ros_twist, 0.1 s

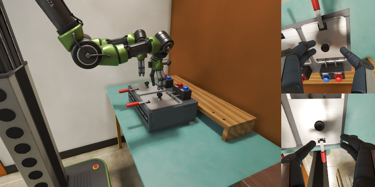R 571 -121 1011, 0 -11 -99, 5 -99 11, 59, tips 0 -39 145, 12 37 146, -12 38 147. L 572 125 1012, -3 -10 -99, 31 94 -10, 58, tips 0 38 146, 12 -38 147, -12 -37 147. Base. Camera 230 -802 1321, 30 85 -43, 94 -35 -3

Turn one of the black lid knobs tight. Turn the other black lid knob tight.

right_twist: {linear: {x: -0.036, y: -0.030, z: 0.072}, angular: {x: 0.00, y: 0.00, z: 0.00}}
right_gripper: {position: 0.060}
right_thumb: {thumb_x: 0.000, thumb_y: 0.000, thumb_z: 0.000}
right_index: {index_x: 0.000, index_y: 0.000, index_z: 0.000}
right_middle: {middle_x: 0.000, middle_y: 0.000, middle_z: 0.000}
left_twist: {linear: {x: -0.049, y: 0.040, z: 0.063}, angular: {x: 0.00, y: 0.00, z: 0.00}}
left_gripper: {position: 0.059}
left_thumb: {thumb_x: 0.000, thumb_y: 0.000, thumb_z: 0.000}
left_index: {index_x: 0.000, index_y: 0.000, index_z: 0.000}
left_middle: {middle_x: 0.000, middle_y: 0.000, middle_z: 0.000}
cmd_vel: {linear: {x: 0.000, y: 0.000}, angular: {z: 0.00}}
